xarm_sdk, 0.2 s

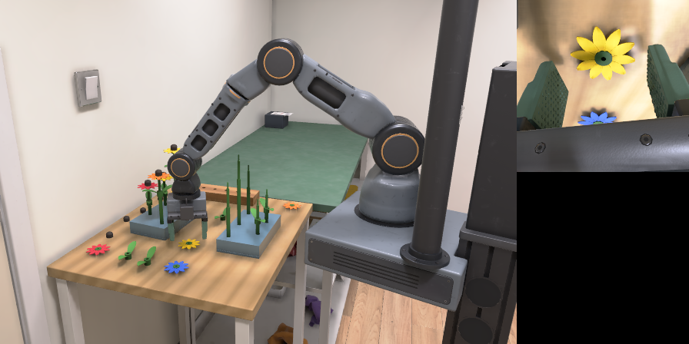R 511 198 38, 0 0 -100, -75 -66 0, 70. Base. Camera -198 960 544, 52 -80 -31, -84 -55 1
arm.set_servo_cartesian([511.0, 197.6, 38.0, 180.0, -0.2, -48.7])
arm.set_gripper_position(636)
base.move(0.0, 0.0, 0.0)

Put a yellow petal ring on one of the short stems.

arm.set_servo_cartesian([510.3, 196.9, 19.9, 180.0, -0.2, -48.7])
base.move(0.1, 0.0, 0.0)
